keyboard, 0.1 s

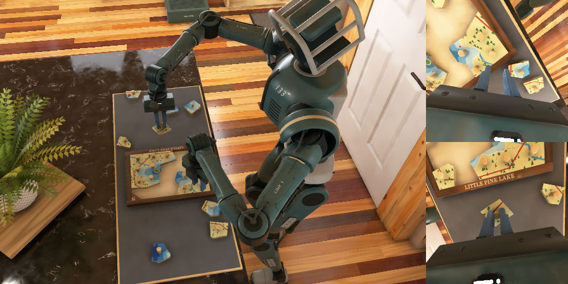R -167 1153 1083, 4 97 -23, -99 0 -17, 13. L -19 1158 816, 0 100 -1, 73 -1 -68, 27. Base. Camera 1236, 2 75 66, 100 -2 0

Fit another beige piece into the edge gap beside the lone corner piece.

R> d21 s20 q10 x13 L> d6 f1 s8
